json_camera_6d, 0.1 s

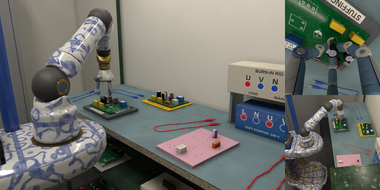R -192 10 1355, 3 96 27, -64 -19 74, 19, tips 0 -17 146, 15 9 146, -15 9 146. Base. Camera 444, -3 -96 -27
{"arm": {"position": [-0.192, 0.010, 1.355], "rotation": [-0.766, 0.194, -0.612, -0.642, -0.190, 0.743], "gripper": 0.019, "thumb": [0.000, -0.017, 0.146], "index": [0.015, 0.009, 0.146], "middle": [-0.015, 0.009, 0.146]}, "base": [0.000, 0.000, 0.000]}

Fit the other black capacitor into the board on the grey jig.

{"arm": {"position": [-0.192, 0.010, 1.356], "rotation": [-0.767, 0.192, -0.613, -0.641, -0.185, 0.745], "gripper": 0.003, "thumb": [0.000, -0.001, 0.138], "index": [-0.005, -0.005, 0.133], "middle": [0.004, -0.002, 0.135]}, "base": [0.000, 0.000, 0.000]}
